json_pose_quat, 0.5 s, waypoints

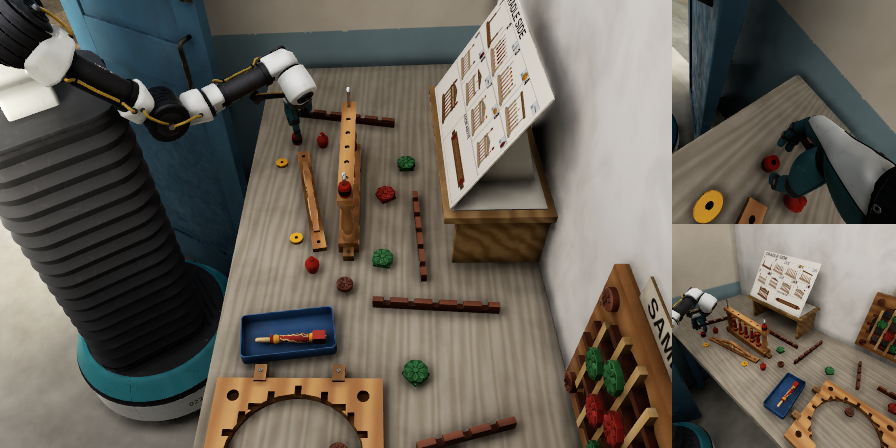R 542 -120 55, 0 0 -100, 34 94 0, 41, tips 15 18 125, 24 75 126, 6 75 125, -10 40 66, -22 39 60. Base. Camera 42 -1302 1024, 31 61 -73, 86 -51 -6
{"arm": {"position": [0.542, -0.120, 0.055], "rotation": [0.002, 0.173, 0.985, -0.001], "gripper": 0.041, "thumb": [0.015, 0.018, 0.125], "index": [0.024, 0.075, 0.126], "middle": [0.006, 0.075, 0.125], "ring": [-0.010, 0.040, 0.066], "little": [-0.022, 0.039, 0.060]}, "base": [0.000, 0.000, 0.000]}

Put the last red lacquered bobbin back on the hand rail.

{"arm": {"position": [0.541, -0.121, 0.020], "rotation": [0.000, 0.173, 0.985, -0.001], "gripper": 0.042, "thumb": [0.015, 0.018, 0.124], "middle": [0.006, 0.075, 0.126], "little": [-0.021, 0.039, 0.060]}, "base": [0.000, 0.000, -0.001]}
